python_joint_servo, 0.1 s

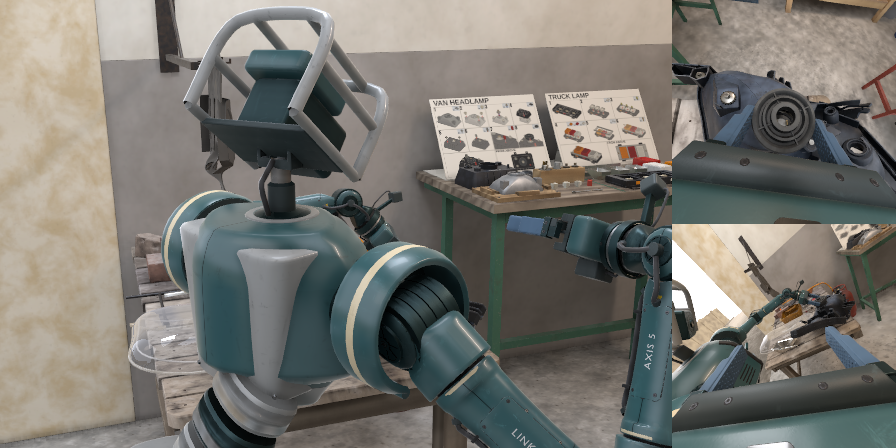R joints 15 49 39 127 -47 84 2, 296 -250 412, 25 96 -13, 88 -28 -38, 110. L joints 71 62 -69 89 -88 49 -16, 604 297 174, 58 -42 -70, -60 -80 -2, 79. Torso joints 224. Base. Camera -555 -800 694, 63 74 -26, 76 -65 -2
right.servo_j([0.269, 0.860, 0.682, 2.222, -0.824, 1.462, 0.042])
right.gripper.move(0.110)
left.servo_j([1.236, 1.085, -1.202, 1.558, -1.544, 0.861, -0.277])
left.gripper.move(0.079)
torso.move(0.224)
base.move(0.000, 0.000, 0.000)

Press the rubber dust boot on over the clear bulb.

left.servo_j([1.224, 1.084, -1.205, 1.556, -1.546, 0.848, -0.281])
left.gripper.move(0.077)
